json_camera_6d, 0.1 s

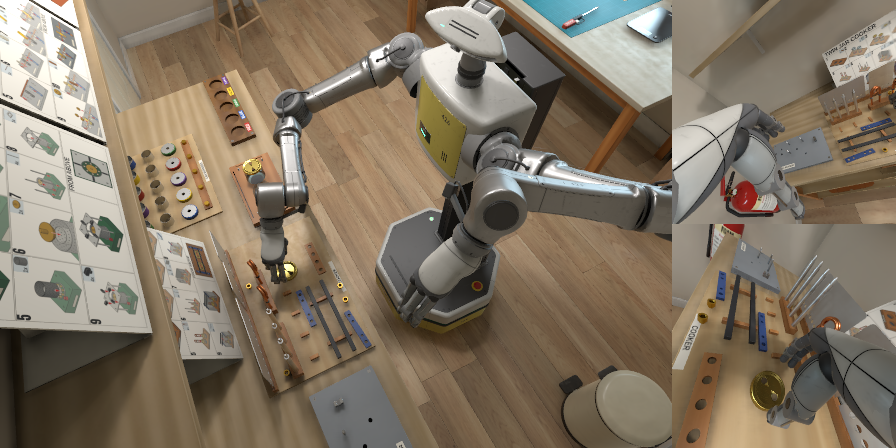R -158 124 1294, 9 51 85, -10 86 -51, 73, tips 11 7 134, 25 96 136, 7 96 135, -11 43 71. L 174 128 815, 8 51 86, 76 -59 27, 104, tips 9 10 133, 25 -112 135, 6 -113 135, -11 -113 131. Base. Camera 2061, -8 -51 -85
{"right": {"position": [-0.158, 0.124, 1.294], "rotation": [0.992, 0.038, -0.122, -0.095, 0.857, -0.506], "gripper": 0.073, "thumb": [0.011, 0.007, 0.134], "index": [0.025, 0.096, 0.136], "middle": [0.007, 0.096, 0.135], "ring": [-0.011, 0.043, 0.071]}, "left": {"position": [0.174, 0.128, 0.815], "rotation": [-0.640, -0.631, 0.438, 0.764, -0.585, 0.272], "gripper": 0.104, "thumb": [0.009, 0.010, 0.133], "index": [0.025, -0.112, 0.135], "middle": [0.006, -0.113, 0.135], "ring": [-0.011, -0.113, 0.131]}, "base": [0.000, 0.000, 0.000]}

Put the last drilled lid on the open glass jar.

{"right": {"position": [-0.157, 0.125, 1.296], "rotation": [0.992, 0.039, -0.122, -0.095, 0.857, -0.506], "gripper": 0.073, "thumb": [0.012, 0.006, 0.134], "index": [0.026, 0.095, 0.136], "middle": [0.008, 0.096, 0.135], "ring": [-0.011, 0.043, 0.071]}, "left": {"position": [0.174, 0.127, 0.815], "rotation": [-0.640, -0.631, 0.439, 0.764, -0.585, 0.273], "gripper": 0.104, "thumb": [0.008, 0.010, 0.133], "index": [0.025, -0.112, 0.135], "middle": [0.006, -0.112, 0.135], "ring": [-0.011, -0.113, 0.131]}, "base": [0.000, 0.000, 0.000]}
